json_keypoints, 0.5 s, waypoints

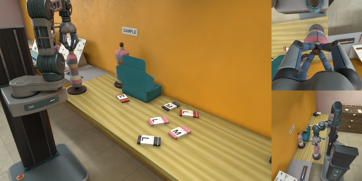R -60 338 323, -1 0 -100, -67 75 1, 22, tips 0 -21 156, 20 0 156, 0 20 157, -22 0 157. Base. Camera 1216 -171 634, -69 58 -44, 65 76 -1
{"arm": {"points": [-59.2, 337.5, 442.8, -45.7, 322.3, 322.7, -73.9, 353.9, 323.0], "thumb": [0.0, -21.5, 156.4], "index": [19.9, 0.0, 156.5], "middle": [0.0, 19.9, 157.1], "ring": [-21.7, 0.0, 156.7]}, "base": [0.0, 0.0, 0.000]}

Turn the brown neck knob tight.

{"arm": {"points": [-56.7, 337.8, 440.8, -61.6, 325.0, 320.8, -52.4, 351.6, 320.9], "thumb": [0.0, 2.4, 141.7], "index": [-16.2, 0.0, 131.2], "middle": [0.0, -17.2, 130.7], "ring": [16.3, 0.0, 131.2]}, "base": [-0.3, 0.0, -0.001]}
